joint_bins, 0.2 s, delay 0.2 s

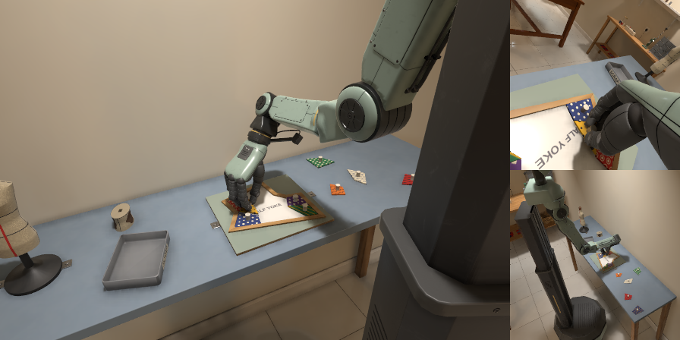R joints -30 12 69 35 -92 -108, 369 299 36, 0 0 -100, -72 69 0, 5, tips 20 44 148, 31 70 150, 8 66 149, -13 48 77. Torso joints 831. Base. Camera -335 251 552, 86 3 -51, 1 -100 -5

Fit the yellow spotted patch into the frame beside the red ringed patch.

128 128 127 128 128 128 18 128 127 128 128 129 128 128 130 128 128 128 128 128 128 128 128
